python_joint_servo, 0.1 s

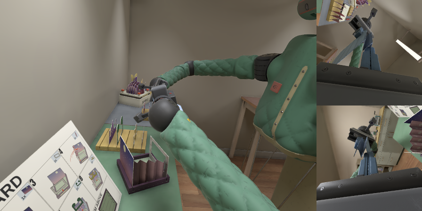R joints 74 57 -87 120 -4 27 -30, 646 -40 301, 0 100 0, 32 0 -95, 0. L joints 48 50 -51 121 -46 34 -132, 646 32 336, 0 -100 0, 32 0 95, 0. Torso joints 714. Camera 694 681 519, -6 -94 -33, -100 3 8
right.servo_j([1.294, 0.997, -1.523, 2.099, -0.062, 0.473, -0.519])
right.gripper.move(0.000)
left.servo_j([0.835, 0.870, -0.890, 2.117, -0.798, 0.599, -2.299])
left.gripper.move(0.000)
torso.move(0.714)

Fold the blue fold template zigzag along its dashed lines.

right.servo_j([1.307, 0.997, -1.535, 2.099, -0.053, 0.472, -0.488])
left.servo_j([0.827, 0.868, -0.881, 2.115, -0.811, 0.607, -2.333])
